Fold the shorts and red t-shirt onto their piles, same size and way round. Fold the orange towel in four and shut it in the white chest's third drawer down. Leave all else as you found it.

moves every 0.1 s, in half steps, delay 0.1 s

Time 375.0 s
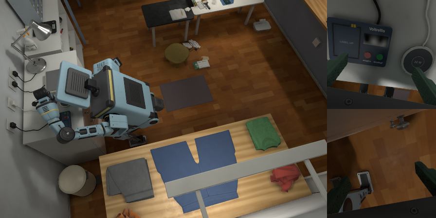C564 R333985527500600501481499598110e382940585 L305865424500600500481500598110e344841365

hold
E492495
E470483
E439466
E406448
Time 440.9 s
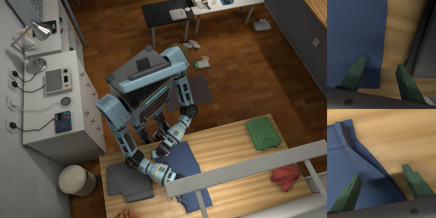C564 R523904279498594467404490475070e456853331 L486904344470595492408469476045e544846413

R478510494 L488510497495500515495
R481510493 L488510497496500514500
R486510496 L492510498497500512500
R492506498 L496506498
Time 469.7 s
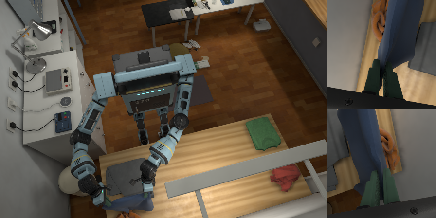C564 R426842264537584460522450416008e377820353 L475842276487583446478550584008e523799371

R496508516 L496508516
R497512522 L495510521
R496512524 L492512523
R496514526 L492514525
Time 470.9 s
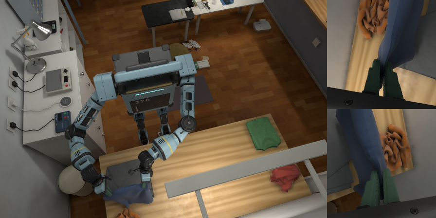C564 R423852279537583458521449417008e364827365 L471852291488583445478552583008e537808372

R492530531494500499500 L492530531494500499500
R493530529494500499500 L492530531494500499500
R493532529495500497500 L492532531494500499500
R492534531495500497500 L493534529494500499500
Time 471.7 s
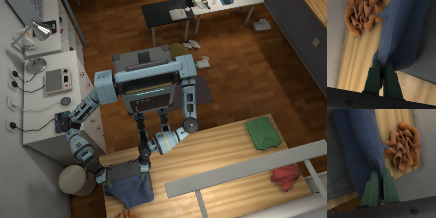C564 R420866292539579452520442421008e352830379 L468866305489579439479558579008e541818374

R492536531494500499500 L492536531494500499500e503518505
R492534533494500499500 L492536531492500498500
R492534533494500499500 L492534533492500498500
R492532533494500499500 L492532533494500499500
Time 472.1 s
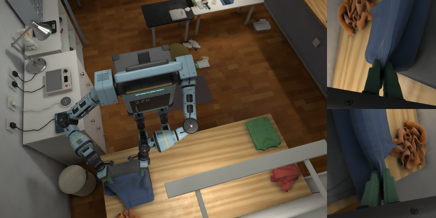C564 R418874299540576449520438424007e347829386 L466874311490576436480562576008e542822376

R490532531492500498500 L492532533493500496500
R492532531492500498500 L492532533493500496500
R492532533492500498500 L492530533492500498500
R492530531492500498500 L492530531492500498500
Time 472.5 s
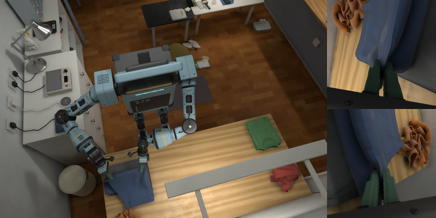C564 R416881306541573445519434427007e344828393 L464881318492573432481566573008e541828378

R491530529494500499500 L493530529492500498500
R491530529494502499500 L491530529494500499500
R493528527492502498500 L493528529494500499500
R493530527492500498500 L493528529494500499500
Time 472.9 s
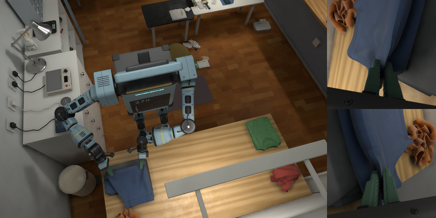C564 R414887312542570442518431430007e341828399 L462887325493570429482569570007e540833380

R492528525494500499500 L494526525492500498500e492514508
R492528523494500499500 L494526523494500499500
R494526523494500499500 L494526523494500499500
R495526521494500499500 L494526523494500499500
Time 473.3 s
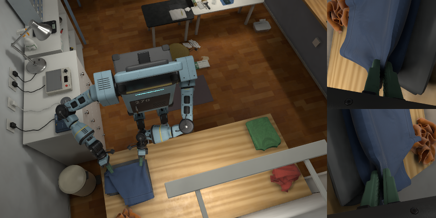C564 R413893318543566438517427434007e341830405 L461893330493567426483573567007e538837382

R495522519494502499500 L495524521494500499500
R496522517496502499500 L496522517494500499500
R496522516496500499500 L496522517
R496522516496500499500 L496520516496502499500
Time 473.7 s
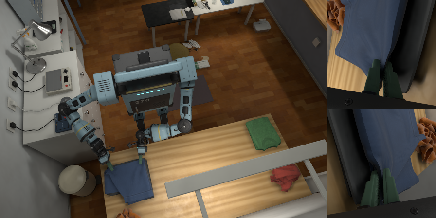C564 R412898322543564436516425436007e342834411 L460898335494563423483576563008e536841385

R495520513 L497520514
R497510505498500500500 L500512506
L500504502
hold
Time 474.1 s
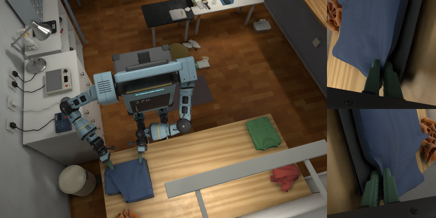C564 R411902325544562435516423438008e342836415 L459901337494562421484577562008e535843387

hold
hold
R500498506498502500500 L502500507499500498500
R503496511494502499500 L505498512495500497500
R505494514492500498500 L506496516492500498500
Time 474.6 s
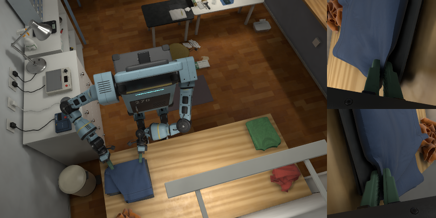C564 R411901325544561434516422439007e343837416 L459901338494561421484578561008e535843387

R503492511492500498500 L506494516492500498500
R502496507
L503500503
R500500500
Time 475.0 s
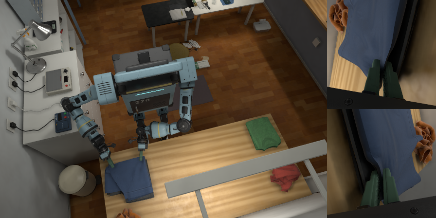C564 R412900328544557431515419443007e344839421 L460900340495557418485581557008e536844387

hold
hold
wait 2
R500498500500500500515 L500500500500498500514
R500494498 L502494499
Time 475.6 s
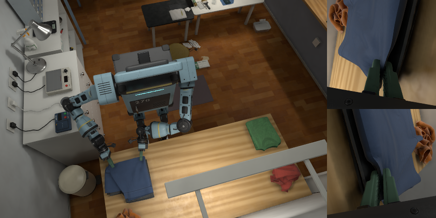C564 R412900328544557431515419443007e344839421 L460901340495557418485581557008e536844387

R503490497498498500500 L503490497
L501492496
R500496498500500500497
hold
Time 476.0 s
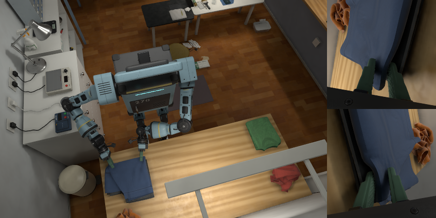C564 R413899327545557431515419443022e343838421 L461899340495557418485581557022e537844387

R500500500
hold
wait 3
R496500509500500500503 L498500508
R494500517500500500504 L497500518500502500503e499498498
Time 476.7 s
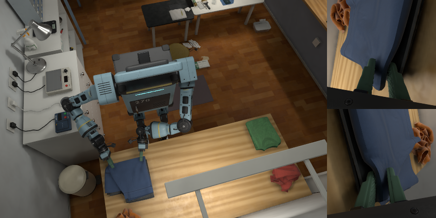C564 R413899327545557431515419443019e343838421 L461899340495557418485581557022e536844387

R492500523 L496500526
R489500526 L497500528
R486500530 L496500530
R486498530 L498498531
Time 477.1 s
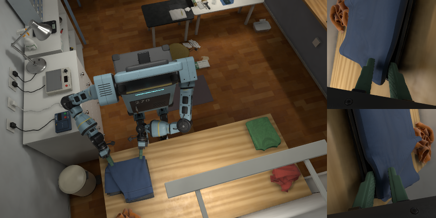C564 R411899332545557431515419443023e342837425 L460899345494557418485581557025e536844387

R487496528 L498494532
R487494526500500500503 L499492529
R488492522 L500492525
R490492516 L501492519
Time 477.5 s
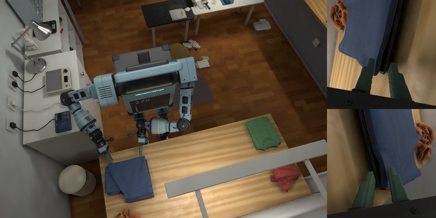C564 R408898338545557431515419443027e341833431 L459898351495557418485581557025e536846388

R494494509 L501496511
L499498504
hold
hold
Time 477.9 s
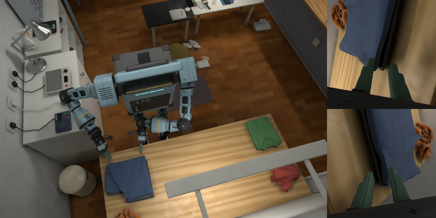C564 R406897340545557431515419443026e340831433 L460897354495557418485581557025e537846389

hold
hold
R497486503508504500503 L512488503507498504504
R492470506517508498506 L523476508514494510508e533486492
R492460508521508497500 L532468510517492513500
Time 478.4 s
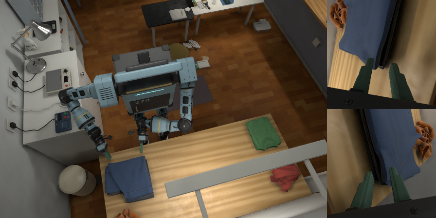C564 R406894341544559433513421440033e339830433 L461895354494560420483578560033e538846389

R489458510525508498505 L536466511521490514505
R489460510527510499500 L540466512523490516500
R494462509530512497504 L544468513525488517504
R496474507528514497500e491468479 L552480515523486516500
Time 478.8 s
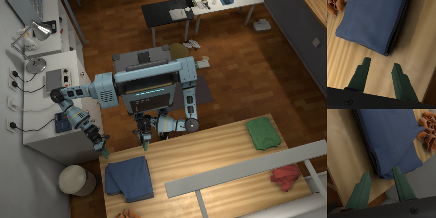C564 R404886342540571442507434425042e333816426 L469888357492571430470566570042e548843388

R499488506526516496500e500500492 L558490517519482515500
R498496501521518497500e503514495 L563496518517478513500
R498496500517522498505 L568496515514474512505
R498500500517524498500 L574502517514470512500e556504531
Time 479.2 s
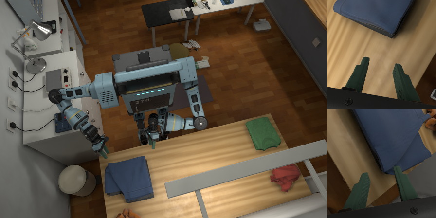C564 R403883343535579450496449414046e332813423 L482885361493579440454551572047e561843392

R500498498517524498504 L577500515512470511504e560498532
R500500498517524498500 L581500514514470510500
R501502496517526498500 L585500513514470510500
R503500495517526498500 L587500514514470512500
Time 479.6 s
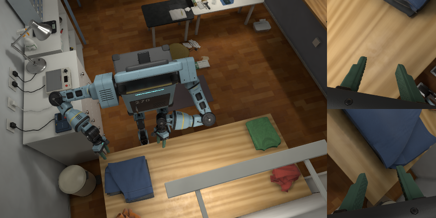C564 R403883343528585455479460411050e333815419 L499885364499585447434540564051e574844399

R505500495519526499506 L589500514514470512506
R508500494519524499500 L594500514514470510500e569476553
R508500492517524498500 L594500512514470510500e569468555
R509500490517526498500 L595500510514470512500e568466559
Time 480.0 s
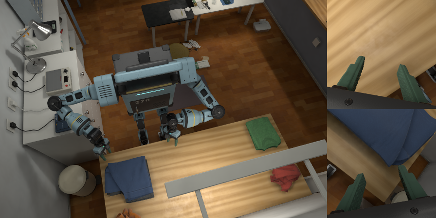C564 R404883342520590462461472412056e334814409 L518885367503590456419528551057e589841411

R509502490517526498505 L596502510514470512505e564464564
R511502488517524498500 L596502510514470510500e558460562
R514498487517522498503 L595498510512472509503
R516500487517522498500 L595500510512474509500
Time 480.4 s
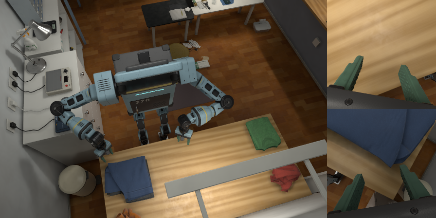C564 R406883339515594470444483419065e337820403 L539885369504594466407516534065e603833424

R516502487515522498500 L593502507512474509500
R516500487513520499500 L587500506512476509500
R516500486513518499504 L583500507510478509504
R518500486513516499500 L579500506508480508500
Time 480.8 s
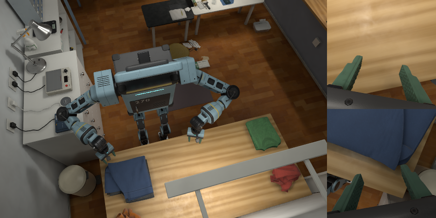C564 R410883336512597478432492427069e343831398 L558885371502597475402507517069e611823436

R516500486511516499500 L573502504509480506500
R514500487509514498500 L567500505509482506500
R513500489508512500500 L557500504507486504500
R508500494506508500500 L534500503503492503500
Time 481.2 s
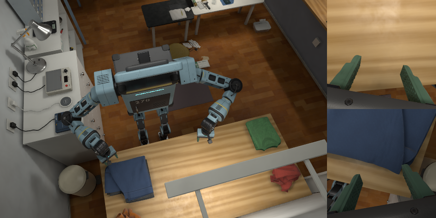C564 R413883334511598485424499435068e349837393 L574885372500598482400501503069e615817444

hold
hold
hold
hold
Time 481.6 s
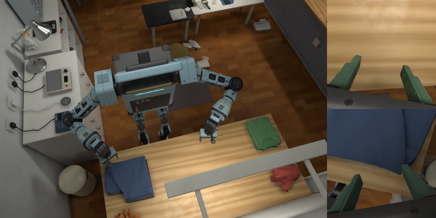C564 R414883333511598486423500437068e351839391 L577885372500598482400500501069e616815446

hold
B500501500
B500504500
B501507500
B501509500
B501512500
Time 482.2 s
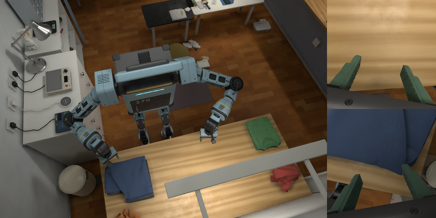C564 R415883333511598486423500437068e352839392 L578885372500598482400500501069e617815446

B502514500
B502517500
B502519500
B502522500
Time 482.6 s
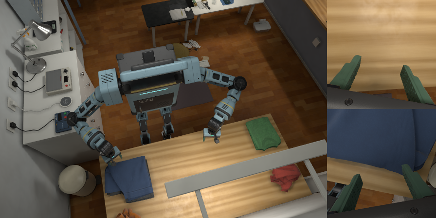C564 R421883334511598486423500437068e358839392 L584885373500598482400500501069e623815447

B503524500
B503526500
B503528500
B503530500
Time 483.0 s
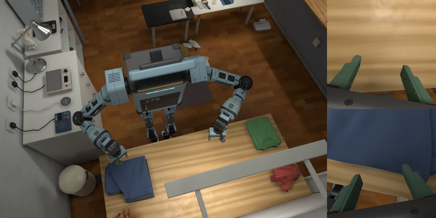C564 R431883336511598486423500437068e368839394 L594885375500598482400500501069e633815449

B503532500
B504533500
B504535501
B504535501
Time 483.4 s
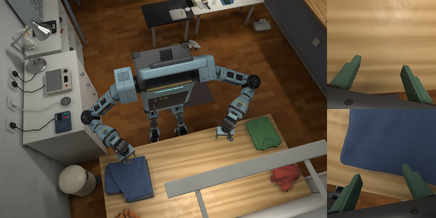C564 R445883338511598486423500437068e382839396 L607885377500598482400500501069e647815451

B504537500
B504538500
B504539500
B504539500
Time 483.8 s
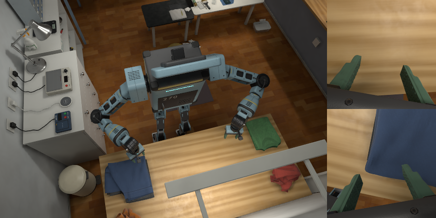C564 R461883340511598486423500436068e398839398 L623885379500598482400500501069e663815453

L500500500 B504540500
B504541500
B505541500
B505541500
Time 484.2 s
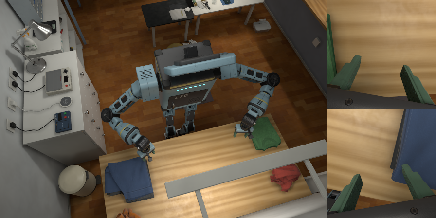C564 R478883342511598486423500436068e415839401 L640885382500598482400500501069e680815456

B504540500
B504540500
B504539500
B504538500
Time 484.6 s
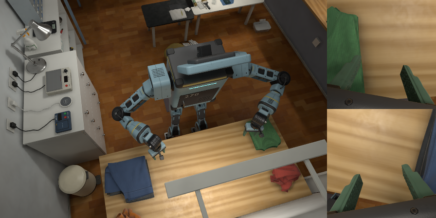C564 R495883345511598486423500436068e432839403 L658885384500598482400500501069e697815458

B504537500
B504536501
B504535501
B504533500
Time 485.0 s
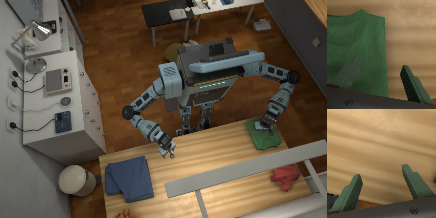C564 R511883347511598486423500436068e448839405 L674885386500598482400500501069e713815461

B504532500
B503530500
B503528500
B503526500
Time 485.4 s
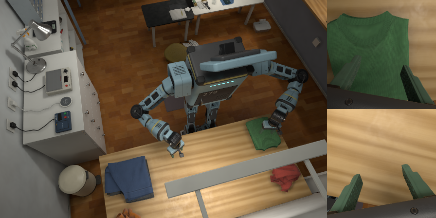C564 R525883349511598486423500436068e462839407 L688885388500598482400500501069e727815463

B503524500
B502522500
B502519500
B502517500
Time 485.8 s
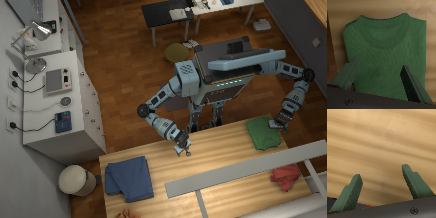C564 R536883350511598486423500436068e473839409 L698885390500598482400500501069e737815464

B501514500
B501512500
B501510500
B501507500
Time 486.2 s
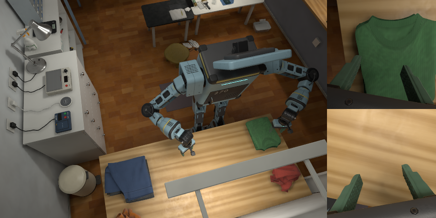C564 R542883352511598486423500436068e479839410 L705885391500598482400500501069e744815465

B501504500
hold
hold
hold
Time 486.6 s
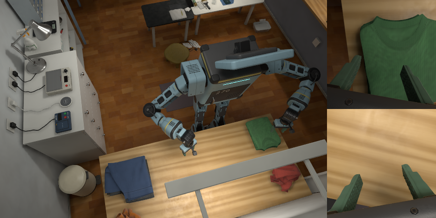C564 R544883352511598486423500436068e481839410 L707885391500598482400500501069e746815465

hold
hold
E503500
E520499
E545497
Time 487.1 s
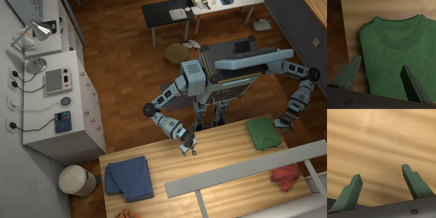C564 R544883352511598486423500436068e481839410 L707885391500598482400500501069e746815465

E565495
E565495
E545497
hold
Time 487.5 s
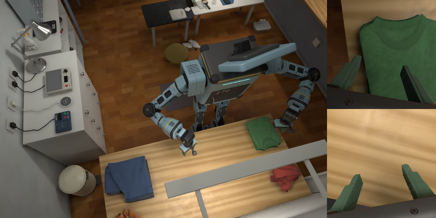C564 R544883352511598486423500436068e481839410 L707885391500598482400500501069e746815465

hold
hold
hold
hold
hold
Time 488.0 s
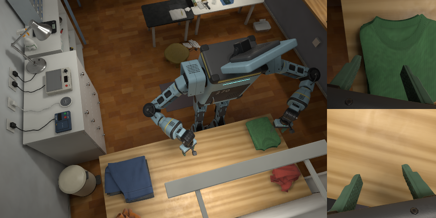C564 R544883352511598486423500436068e481839410 L707885391500598482400500501069e746815465

L500494481500498500500
L502488463498494499500
L502484447498492499500
L502482440498490499500
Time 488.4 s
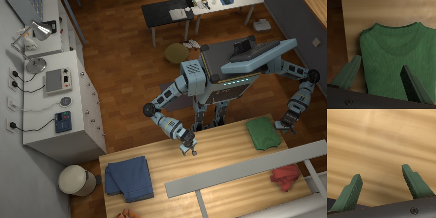C564 R544883352511598486423500436068e481839410 L707884386501598482400501498069e745816463

L501480434497490501500
L502478428497490501500
L502478424498488499500
L503476419498486499500
